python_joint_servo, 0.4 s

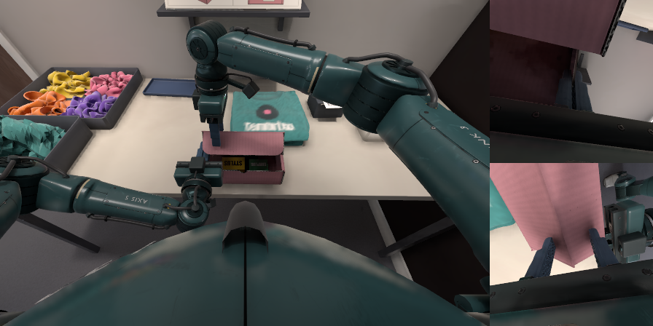R joints 85 -2 -83 65 87 -96 -21, 478 70 174, -9 2 -100, -100 4 9, 51. L joints 60 35 -111 116 -38 -93 110, 481 112 121, 100 0 -4, 0 100 0, 2. Torso joints 410. Base. Head 0 52. Camera 104 0 530, 62 0 -79, 0 -100 0
right.servo_j([1.483, -0.032, -1.447, 1.135, 1.525, -1.669, -0.367])
right.gripper.move(0.051)
left.servo_j([1.048, 0.603, -1.944, 2.018, -0.662, -1.615, 1.923])
left.gripper.move(0.002)
torso.move(0.410)
base.move(0.000, 0.000, 0.000)
head.move(0.001, 0.907)

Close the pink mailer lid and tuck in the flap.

right.servo_j([1.480, -0.031, -1.449, 1.137, 1.523, -1.666, -0.359])
left.servo_j([1.050, 0.601, -1.940, 2.018, -0.647, -1.619, 1.911])
left.gripper.move(0.018)
head.move(0.003, 0.907)
